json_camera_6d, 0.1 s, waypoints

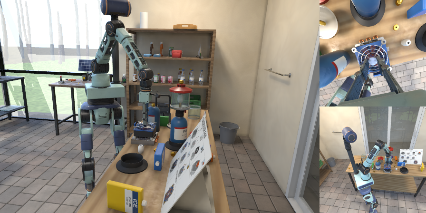R -88 85 1363, -3 97 26, -15 25 -96, 29. Base. Camera 573, 3 -96 -26
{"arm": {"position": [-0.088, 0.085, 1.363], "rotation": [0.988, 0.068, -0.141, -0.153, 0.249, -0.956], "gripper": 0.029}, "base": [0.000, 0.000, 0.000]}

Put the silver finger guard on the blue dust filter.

{"arm": {"position": [-0.088, 0.091, 1.364], "rotation": [0.989, 0.065, -0.132, -0.144, 0.249, -0.958], "gripper": 0.021}, "base": [0.000, 0.000, 0.000]}
